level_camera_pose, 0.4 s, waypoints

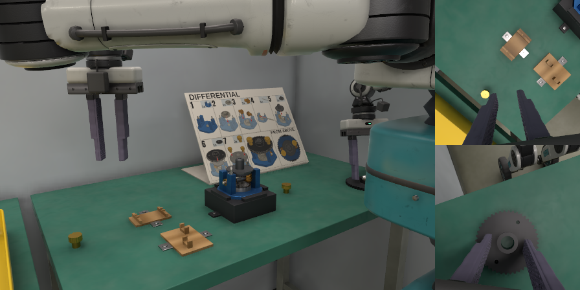R 437 323 969, 2 97 -24, -100 0 -8, 56. L -209 167 652, 0 100 0, 100 0 -8, 34. Base. Camera 351, 0 23 97, 100 1 0
R609581492502597476400500492056 L448542413500600500600500492034 B500500500

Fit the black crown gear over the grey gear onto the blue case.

R609581492502597476400501492016
